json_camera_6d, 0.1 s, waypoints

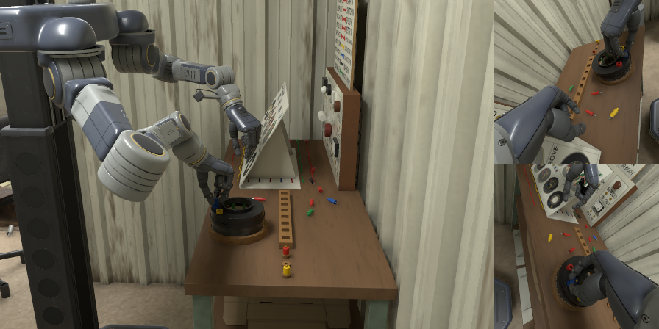R -81 86 1244, 3 94 35, 76 -25 60, 4, tips 15 37 124, 24 55 124, 6 57 125, -10 43 56, -22 42 51. L -13 -32 1440, 1 94 33, -66 -24 71, 10, tips 15 -29 125, 15 -65 126, 6 -43 74, -10 -40 66, -21 -39 60. Base. Camera 583, -1 -94 -33
{"right": {"position": [-0.081, 0.086, 1.244], "rotation": [-0.652, -0.241, 0.719, 0.757, -0.250, 0.604], "gripper": 0.004, "thumb": [0.015, 0.037, 0.124], "index": [0.024, 0.055, 0.124], "middle": [0.006, 0.057, 0.125], "ring": [-0.010, 0.043, 0.056], "little": [-0.022, 0.042, 0.051]}, "left": {"position": [-0.013, -0.032, 1.440], "rotation": [-0.748, 0.229, -0.624, -0.664, -0.238, 0.709], "gripper": 0.010, "thumb": [0.015, -0.029, 0.125], "index": [0.015, -0.065, 0.126], "middle": [0.006, -0.043, 0.074], "ring": [-0.010, -0.040, 0.066], "little": [-0.021, -0.039, 0.060]}, "base": [0.000, 0.000, 0.000]}

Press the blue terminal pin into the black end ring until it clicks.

{"right": {"position": [-0.080, 0.088, 1.244], "rotation": [-0.652, -0.240, 0.720, 0.758, -0.246, 0.604], "gripper": 0.000, "thumb": [0.015, 0.038, 0.124], "index": [0.024, 0.055, 0.125], "middle": [0.006, 0.056, 0.125], "ring": [-0.010, 0.042, 0.056], "little": [-0.022, 0.042, 0.051]}, "left": {"position": [-0.013, -0.033, 1.440], "rotation": [-0.747, 0.227, -0.625, -0.664, -0.232, 0.711], "gripper": 0.011, "thumb": [0.015, -0.029, 0.125], "index": [0.016, -0.065, 0.126], "middle": [0.007, -0.043, 0.074], "ring": [-0.010, -0.040, 0.065], "little": [-0.021, -0.039, 0.060]}, "base": [0.000, 0.000, 0.000]}
